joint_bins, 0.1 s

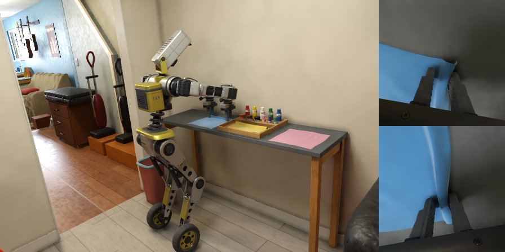R joints 75 20 -88 73 78 -84 -41, 507 -88 13, -2 0 -100, 100 7 -2, 23. L joints 76 24 -90 79 -100 82 -30, 494 98 13, -2 0 -100, 100 7 -2, 23. Torso joints 381. Base. Camera -882 -1576 598, 55 79 -29, 80 -59 -9

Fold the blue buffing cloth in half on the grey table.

128 128 128 130 128 128 129 43 128 128 128 129 128 128 129 42 128 128 128 128
